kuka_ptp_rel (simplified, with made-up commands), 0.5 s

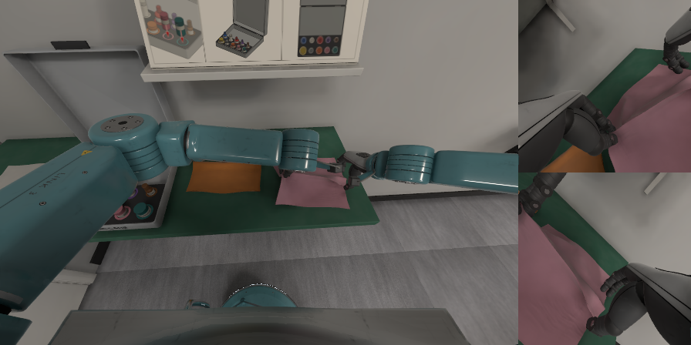R joints 102 66 -115 126 -144 57 -101, 486 -270 34, 0 0 -100, 100 4 0, 52, tips 15 13 124, 21 80 125, 4 80 125. L joints 89 0 -92 96 40 -95 97, 489 -80 72, 0 0 -100, -100 -4 0, 0, tips 16 -31 124, 22 -44 123, 5 -42 123. Torso joints 226. Base. Camera 176 0 490, 59 0 -81, 0 -100 0

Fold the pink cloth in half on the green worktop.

R: PTP_REL {A1 -2.57, A2 -1.40, A3 -0.24, A4 -1.22, A5 -3.03, A6 -0.64, A7 2.23}
R: GRIP(51.6)
